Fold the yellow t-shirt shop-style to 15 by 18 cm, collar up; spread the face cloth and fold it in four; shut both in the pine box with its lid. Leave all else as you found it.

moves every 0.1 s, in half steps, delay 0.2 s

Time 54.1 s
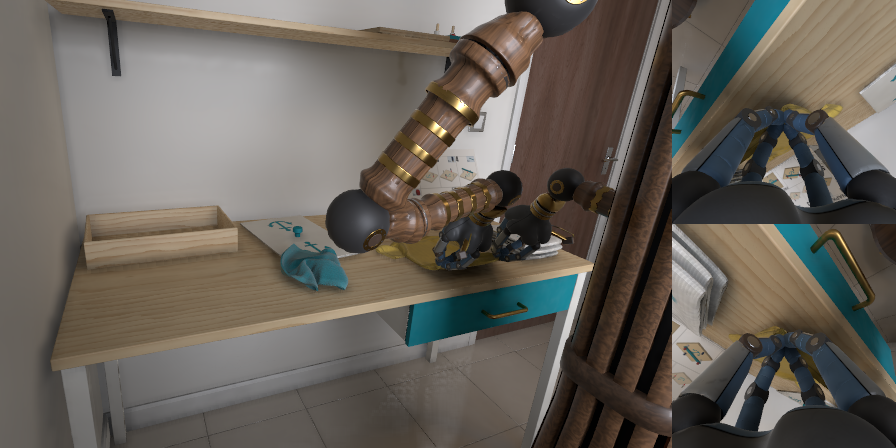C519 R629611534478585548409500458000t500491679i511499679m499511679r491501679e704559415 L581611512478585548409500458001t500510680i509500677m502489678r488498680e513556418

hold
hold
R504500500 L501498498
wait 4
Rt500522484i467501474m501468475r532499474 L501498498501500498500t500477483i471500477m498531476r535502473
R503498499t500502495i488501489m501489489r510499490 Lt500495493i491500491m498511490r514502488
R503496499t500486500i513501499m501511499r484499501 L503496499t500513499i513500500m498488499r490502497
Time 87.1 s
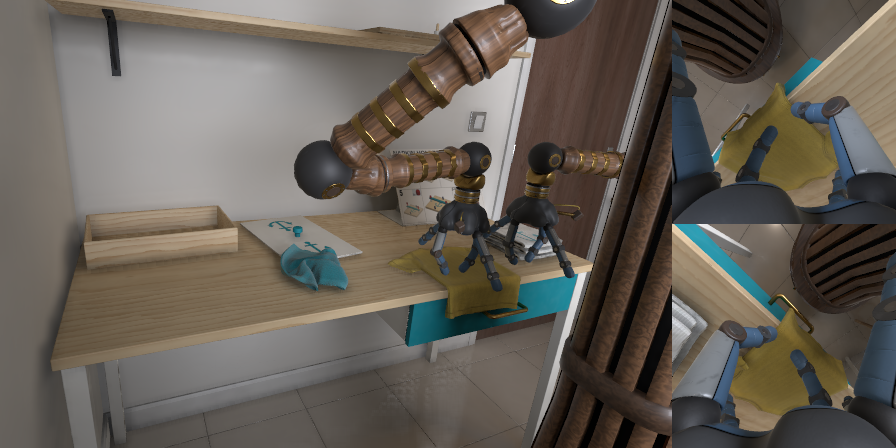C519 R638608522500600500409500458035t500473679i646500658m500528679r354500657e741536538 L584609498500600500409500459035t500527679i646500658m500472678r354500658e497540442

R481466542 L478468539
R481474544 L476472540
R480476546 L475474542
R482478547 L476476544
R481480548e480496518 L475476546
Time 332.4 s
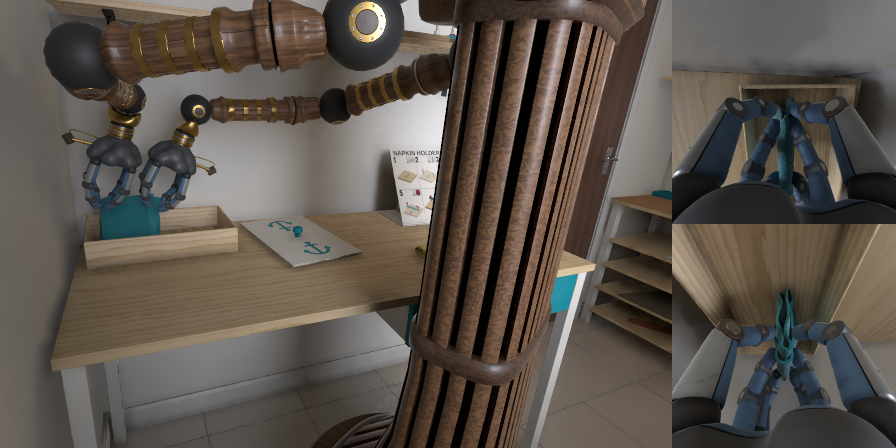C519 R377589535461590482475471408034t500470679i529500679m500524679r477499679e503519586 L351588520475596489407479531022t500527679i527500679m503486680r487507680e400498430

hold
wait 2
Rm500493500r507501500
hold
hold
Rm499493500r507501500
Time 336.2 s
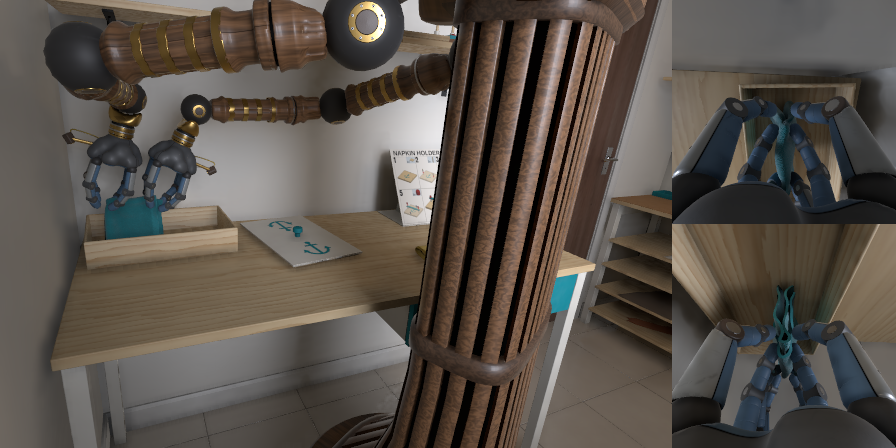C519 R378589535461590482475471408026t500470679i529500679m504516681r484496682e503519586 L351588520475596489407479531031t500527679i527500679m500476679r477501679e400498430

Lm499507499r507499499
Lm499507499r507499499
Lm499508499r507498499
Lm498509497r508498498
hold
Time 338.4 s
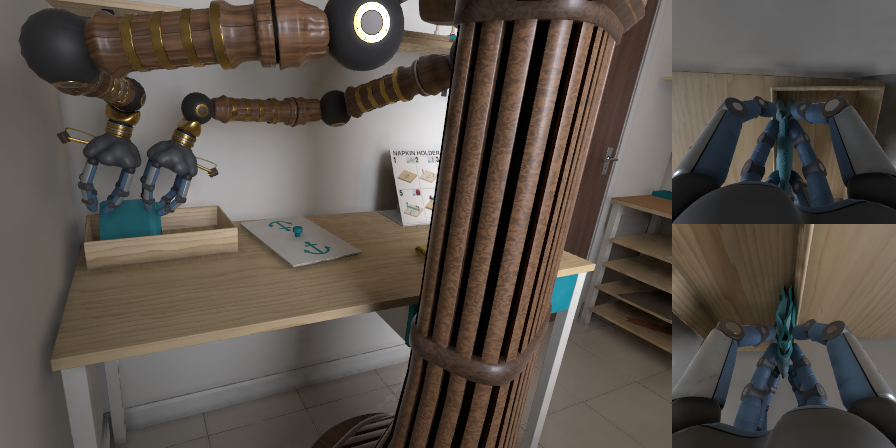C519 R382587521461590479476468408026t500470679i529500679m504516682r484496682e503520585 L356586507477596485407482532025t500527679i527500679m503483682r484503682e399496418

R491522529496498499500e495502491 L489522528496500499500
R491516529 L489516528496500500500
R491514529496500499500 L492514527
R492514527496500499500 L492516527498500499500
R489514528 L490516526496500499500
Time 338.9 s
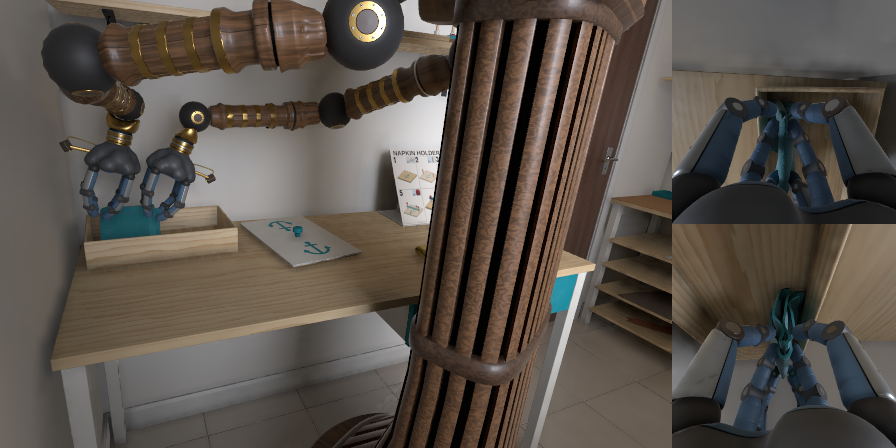C519 R379594528463590475477466409026t500470679i529500679m504516682r484496682e502522584 L353592514478596481406485531025t500527679i527500679m503483682r485503682e400499429

R490518526498500499500 L490518526496500500500
R492520527496498499500 L490518526497500503500
R492520525 L492518525497500503500
R493518523497500501500 L492520525497500501500
R493518523497500501500 L491522522497500501500
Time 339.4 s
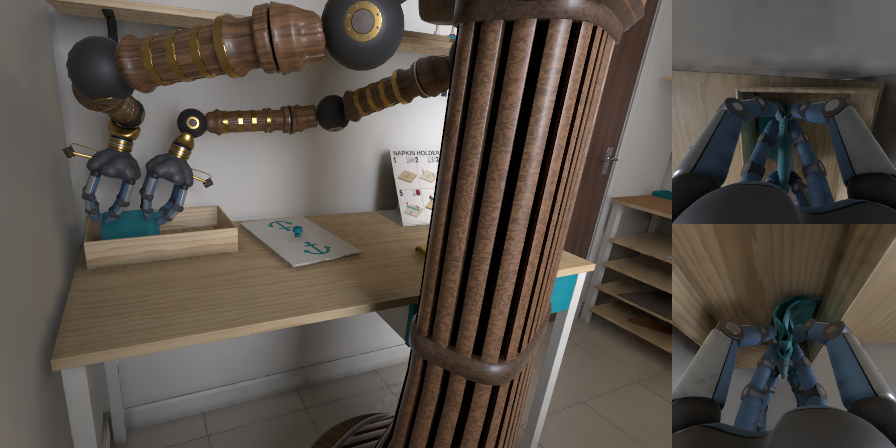C519 R375599535465589472477463410026t500470679i529500679m504516682r484496682e501524581 L349598521479595478406486531025t500527679i527500679m503483682r485503682e401502441

R492520525498500499500 L491520522
R493520523498500499500 L491518522499500502500
R495516519 L495518519
R498512516 L497514514498500499500
R500508511500500500500 L498508510
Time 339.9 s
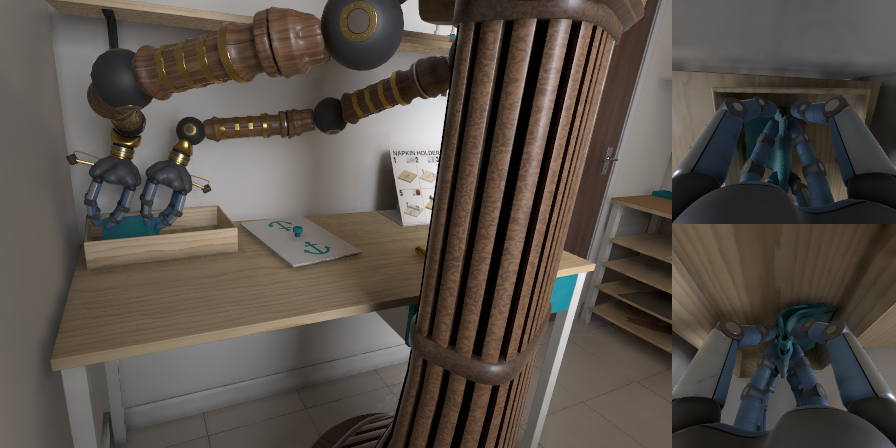C519 R372605541466589470477461411026t500470679i529500679m504516682r484496681e499525577 L346604527479595476406487531025t500527679i527500679m503483682r485503682e404506452

R500504506 L500504506
hold
hold
hold
hold
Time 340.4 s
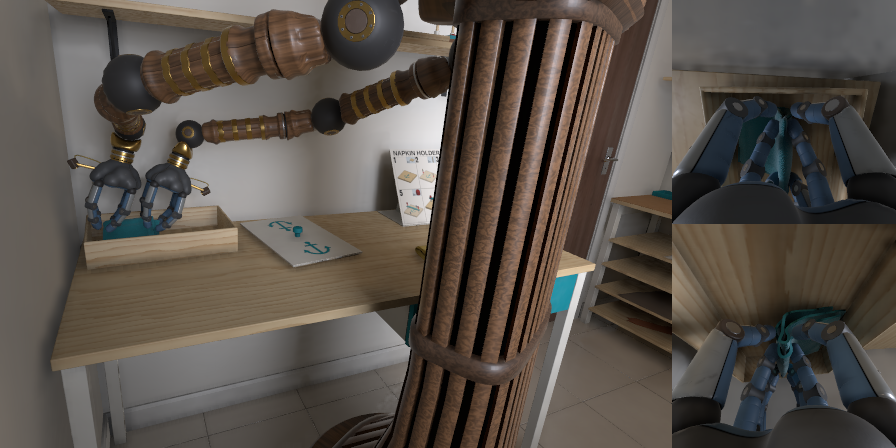C519 R371608543466589470477461411026t500470679i529500679m504516682r484496681e498526574 L345607529480595475406488532025t500527679i527500679m503483682r485503681e406508457

R504498501 L501498503
R503500503 L500500504
R502502507 L501502509497500501500
R500502511502502501500 L500504511
R500502511 L499506513498500499500
R500502511503500499500 L497506512496498499500
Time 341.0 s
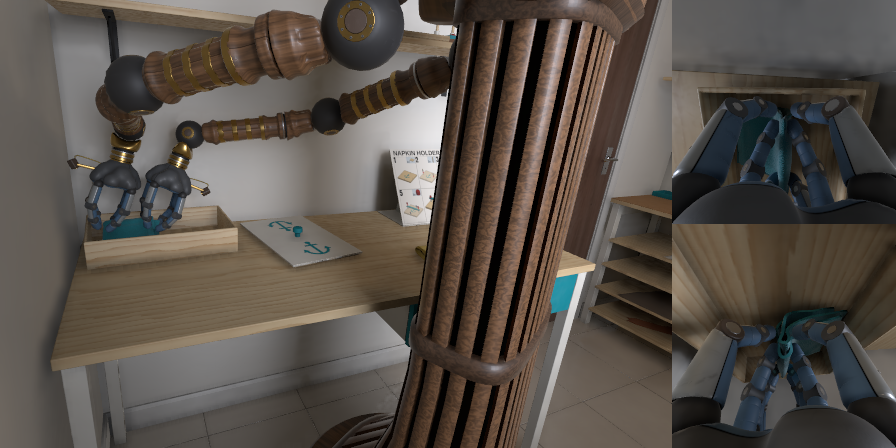C519 R370608544466589470477461411026t500470679i529500679m504516682r484496681e498526574 L344607530480595475406488532025t500527679i527500679m503483682r485503681e407508460

R500504511 L497506512
R498502510502500501500 L497504512497500501500
R500502511502502501500 L498504510497500501500
R500502511 L500504511498500499500
R501500509 L502502507498500499500
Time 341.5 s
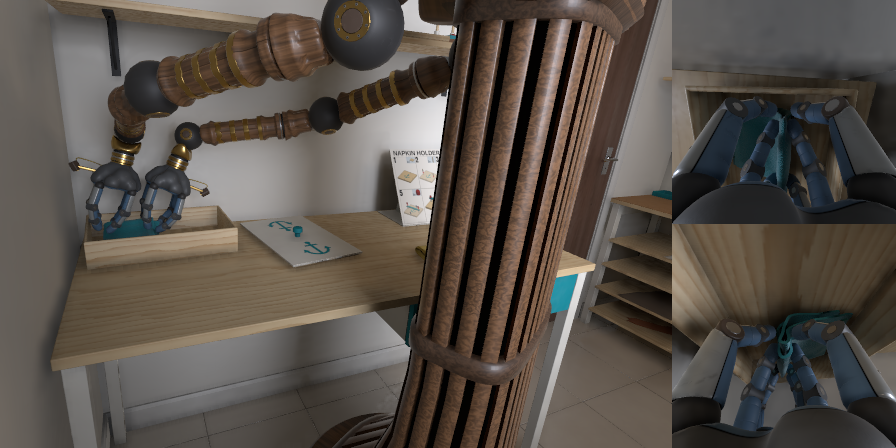C519 R369610547466590472477463410026t500470679i529500679m504516682r484496682e496525572 L343609534481594472406490531025t500527679i527500679m503483682r485503681e411510469

R503498503502500501500 L503500503
R504498501
L503496497499500502500
L503496497
hold
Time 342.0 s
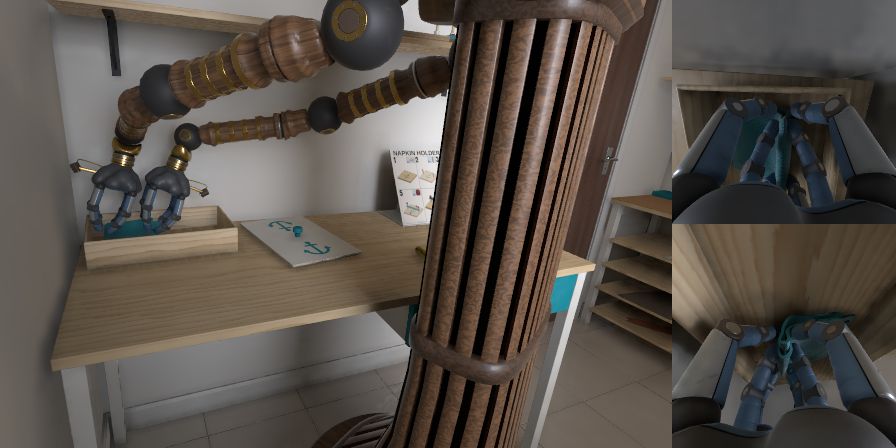C519 R368611549466590473476464410026t500470679i529500679m504516682r484496682e495525571 L342611536482594471405491531025t500527679i527500679m503483682r485503681e415511476

hold
hold
R506496500 L506496496
hold
R507496498
hold
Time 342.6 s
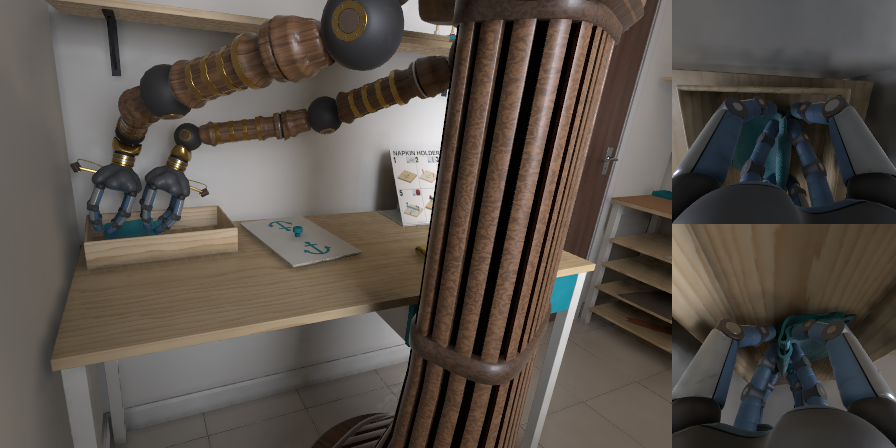C519 R368611549466590473476464410026t500470679i529500679m504516682r484496682e495525571 L342611536481594471405491531025t500527679i527500679m503483682r485503681e415511476

hold
L505496498
Rt500503500i497500500m496512497r487505497 Lm496489496r486497497
Rm495515496r485505496 Lm495487495r484496496
Rm495515495r485505495 Lm495487494r483496495
Rm497510497r490503497 Lm498492497
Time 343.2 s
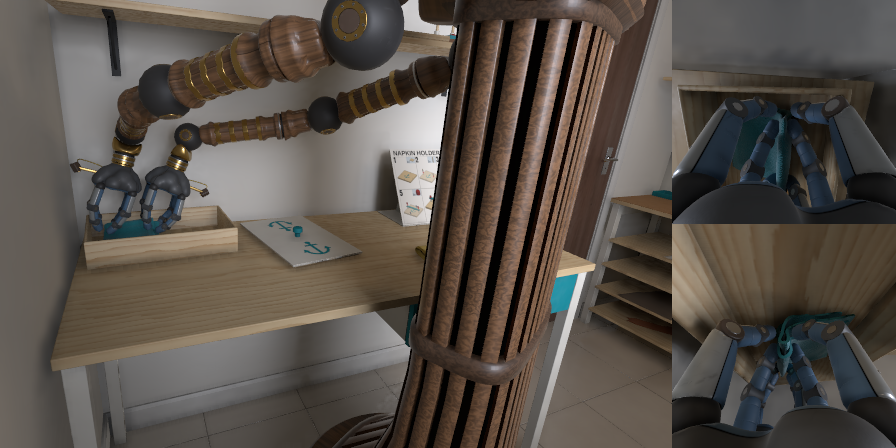C519 R368611549466590473476464410028t500471679i529500679m503518681r482497681e495525571 L342611535481594471405491531026t500527679i527500679m503481681r483503681e415511475

Rm500501501r499500501 Lm501499501r499500501
Rm502496503r503499503 Lm502503503r504501503
R504496500t500503499i495500498m502502501r498498501
Rt500513494i482500491m501490494r510499494
Rt500520490i473500485m500480488r520499488
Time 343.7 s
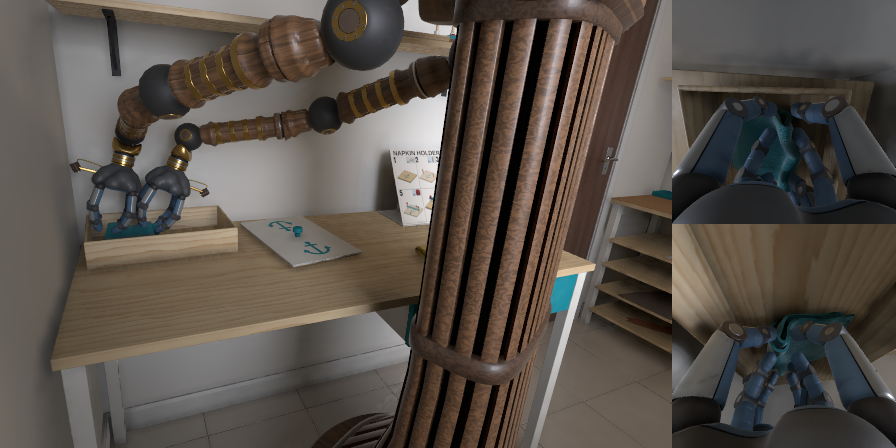C519 R368611549466590473476464410038t500473679i527500679m499531678r469501678e496525571 L342611535481594471405491531037t500527679i527500679m499470678r469499678e415511475

Rt500514493i481500490m500484492r516500492
Rt500506497i490498495m500493497r507500497 Lt500502500i502500500m500498500r498500500
Rt500497501i502497501m500502502r497500503 L507494498
R508494501t500489504i513497505m500509506r490500507 Lt500502500i502500500
R510492502t500486504i517497506m500511507r488500508 L507494498
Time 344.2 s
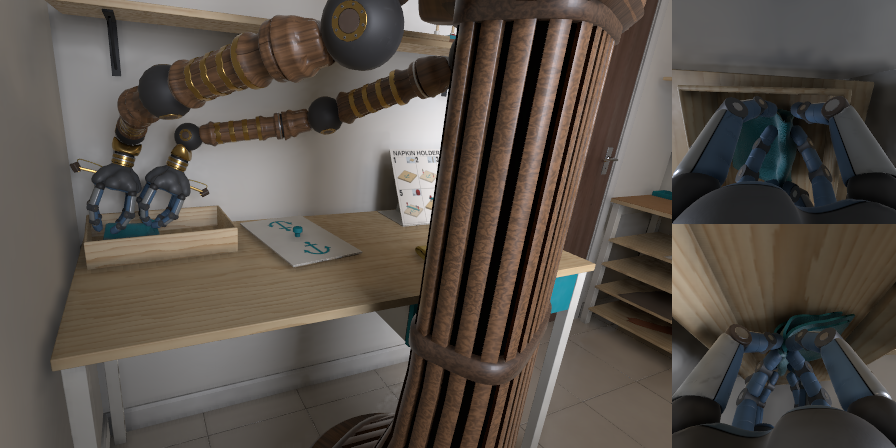C519 R368611549466590473476464410014t500485674i512503673m500518671r483500671e496525571 L342611535481594471405491531035t500528679i527500679m500473679r472500679e415511475

R511492504501500498500t500488503i516498505m500510505 L506494500501500498500m500499500
R510490506503500497500t500495501i508500502m500505502 L506492502
R510484506503500497500e490482498 L506490507
R510480506503500497500 L503488510
R507476509 L502486511
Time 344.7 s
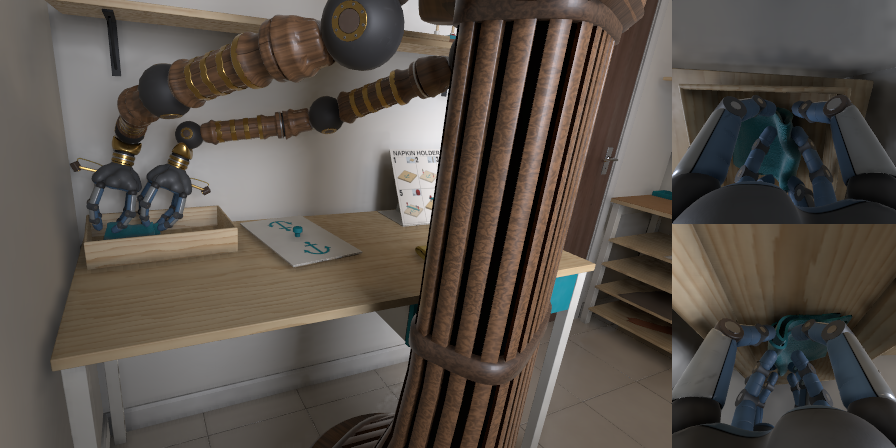C519 R370610550467591474476465409041t500469679i530500679m500530679r471500679e496524573 L342610536482594471405492531039t500530679i529500679m500471679r471500679e415511476

R506476511 L503482514
R504472512 L504476512
R505472510503500499500 L505472509501502503500
R506472507504500500500 L506472502505502504500
R508472501506502500500 L507472494511502504500e467480453
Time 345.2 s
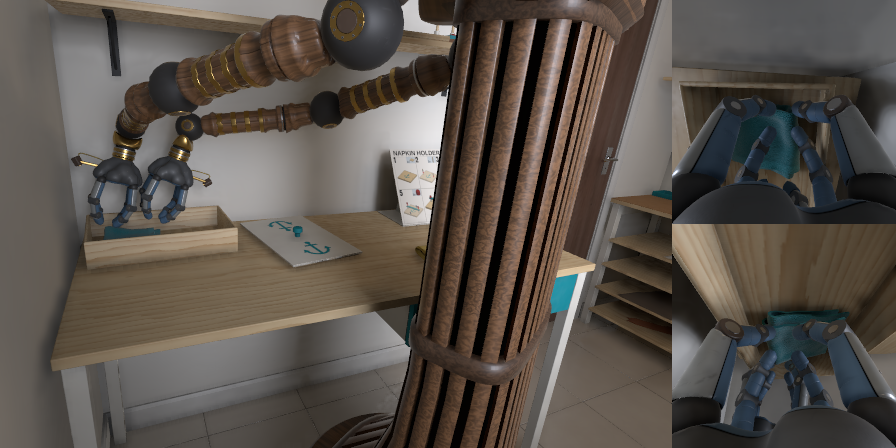C519 R370604553468592475475467409041t500470679i530500679m500530679r471500679e497521576 L341606540482594471405492531040t500530679i529500679m500470679r471500679e418509481

R511472498507502498500 L508468490515502506500e461478435
R511472498507500498500 L509466488515502506500
R511474500509500499500 L511468489515502506500
R513476499509502499500 L510470491515502506500
R514476497507502498500 L510472491512502503500
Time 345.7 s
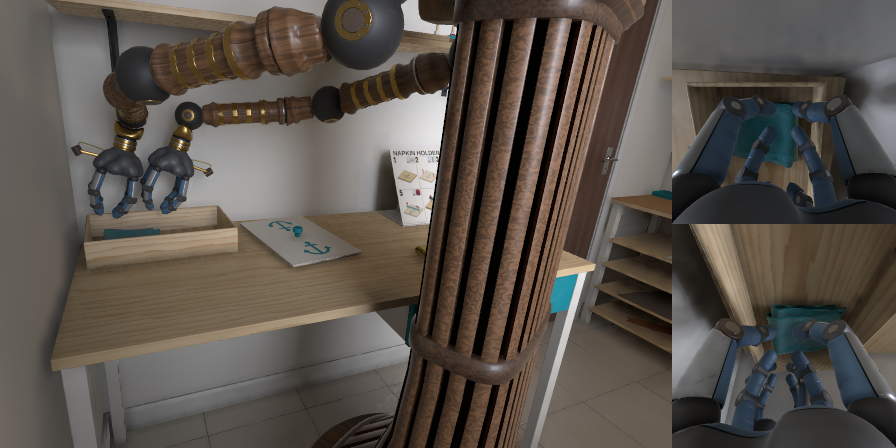C519 R372597554468593481474473407041t500470679i530500679m500530679r471500679e498517580 L342599539476595480407483532040t500530679i529500679m500470679r471500679e408503464

R514478497507500498500 L511474489508502501500
R517478496507500498500 L511474487507500503500
R519478490507502498500 L512476485506500502500
R518478486507502498500e495484502 L513476484506502502500
R521480485507500498500e495484502 L513476484506500502500e493490474
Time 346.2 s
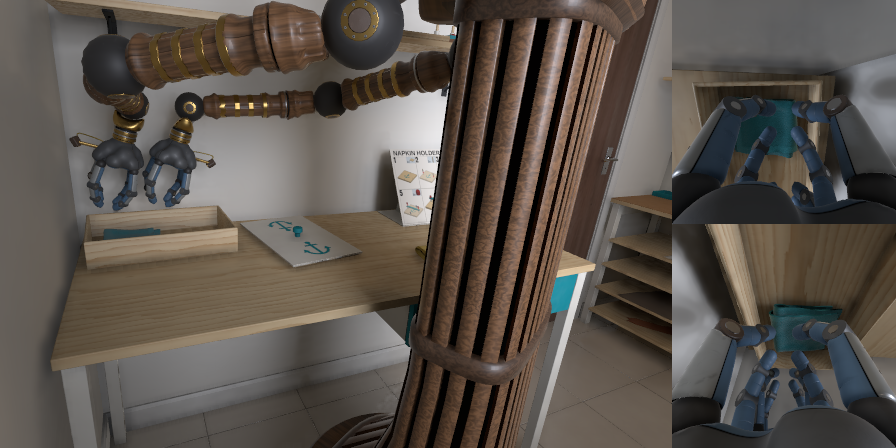C519 R375591554469594489473480406041t500470679i530500679m500530679r471500679e499514584 L344592537472596491408476531040t500530679i529500679m500470679r471500679e402500448

R522480483507500498500e497488503 L514478482506500502500e496490473
R522482483507502498500 L515482482506502502500e494496476
R522486483507502498500 L514484482504502501500
R520488482504500500500 L513486484504500501500
R518488486504500500500 L512488485504500501500
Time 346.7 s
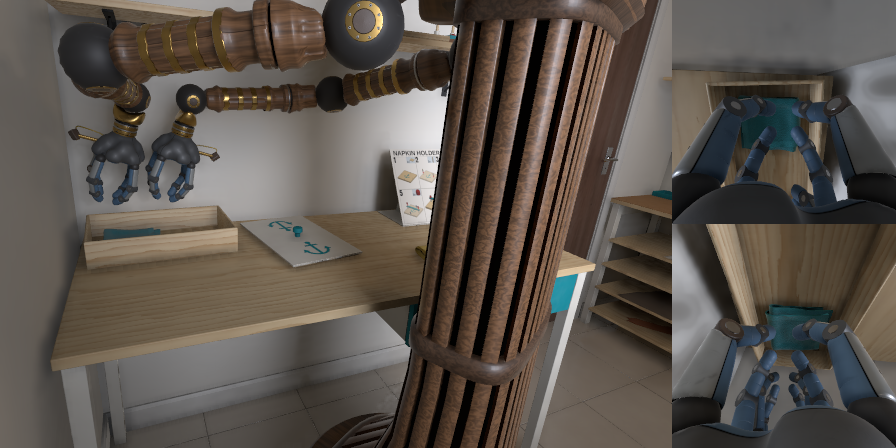C519 R380586549470595496471487405041t500470679i530500679m500530679r471500679e500510587 L347586533469595496409472531040t500530679i529500679m500470679r471500679e400497437

R518490488 L511490487
R513492488503500499500 L508490490502500501500
R513494490503500499500 L507492492502500501500
R509494493503500499500 L507494492
R508496497
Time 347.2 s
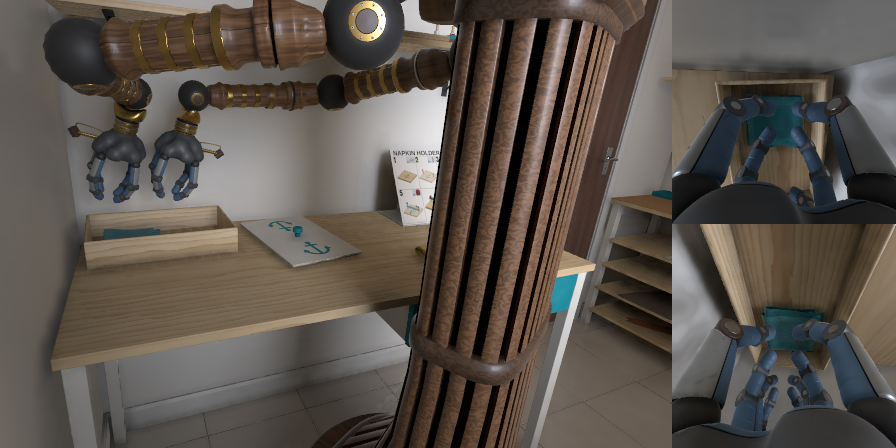C519 R384584546470596500471491405041t500470679i530500679m500530679r471500679e501509588 L350584529468595499410470530040t500530679i529500679m500470679r471500679e399496430

R506496496 L505496498
hold
L502498501502500501500
L502498501
hold
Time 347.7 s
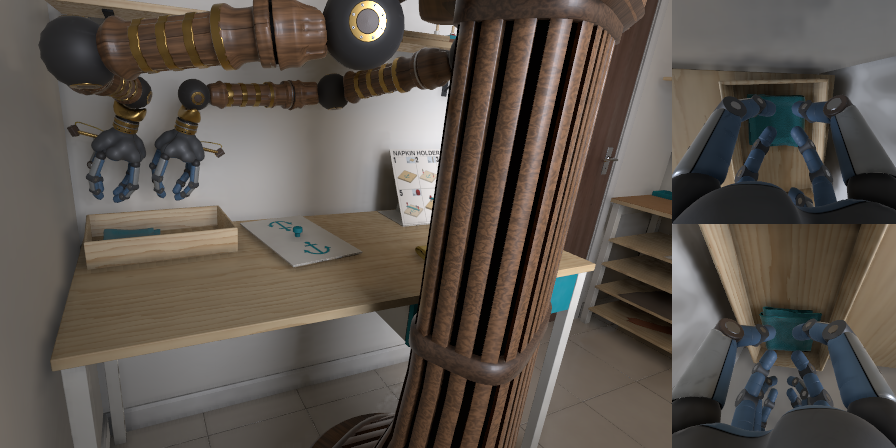C519 R385583544471596502471493405041t500470679i530500679m500530679r471500679e500508588 L350583528468595500410470530040t500530679i529500679m500470679r471500679e399496428

hold
hold
R502500501 L504498501
hold
L502498501
hold
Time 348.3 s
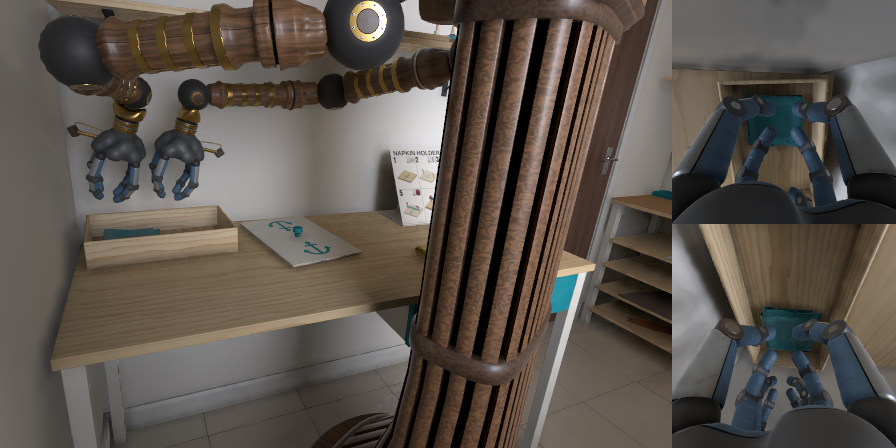C519 R385583544471596501471493405041t500470679i530500679m500530679r471500679e500508588 L350583528468595500410469530040t500530679i529500679m500470679r471500679e399497428

hold
R506498500 Lt500502500i502500500m500498500r498500500
R508498501 L506498502t500508500i508500500m500492500r492500500
R513498501 L508498501499500497500t500513500i513500500m500487500r487500500
R518496503 L510498502500500496500t500516500i517500500m500483500r483500500
R525498503501502498500 L510498502500500496500t500517500i518500500m500482500r482500500
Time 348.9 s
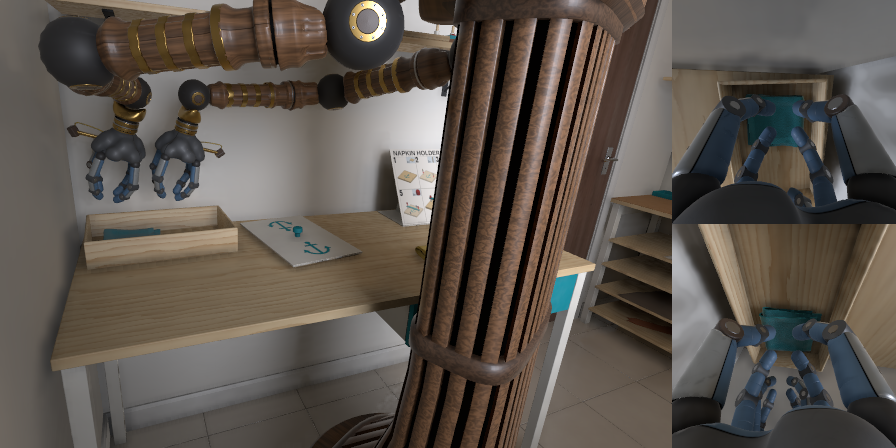C519 R385583544471596501471493405041t500470679i530500679m500530679r471500679e501508588 L350583528468595500410469530045t500532679i532500679m500468678r468500679e399497428

R529498503 L512500503500500494500t500517500i519500500m500482500r481500500
R532498502499500497500 L516502504501500492500t500517500i519500500m500482500r481500500
R537498504499500497500e513498516 L517504505501500492500t500517500i518500500m500482500r482500500
R542498503499502497500 L517508505501500492500
R544496502500502496500 L517510505501500492500
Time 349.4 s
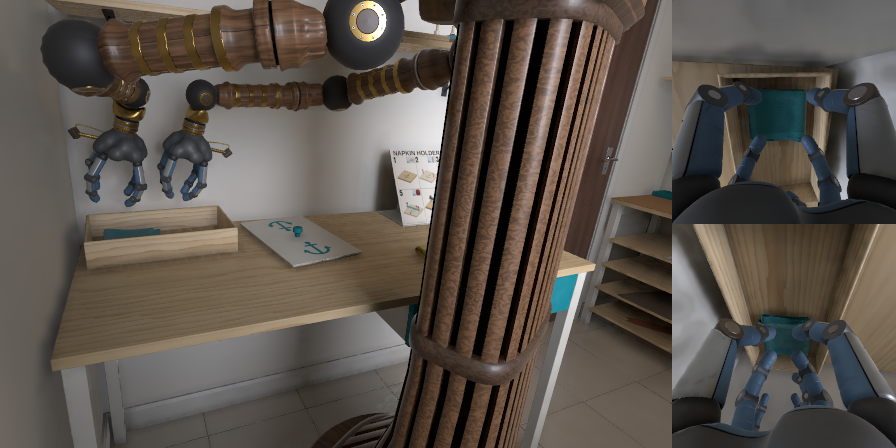C519 R392583545472596502470493405041t500470679i530500679m500530679r471500679e504509592 L353584529473596501408474530097t500559679i558500679m500442679r442500679e399498429

R547498501500502496500 L516510502502500490500
R547498501 L516510502500500489500
R545498500500502496500 L514512503500500489500
R545498500 L515514506502500490500
R546498499500500496500 L512516503502500490500
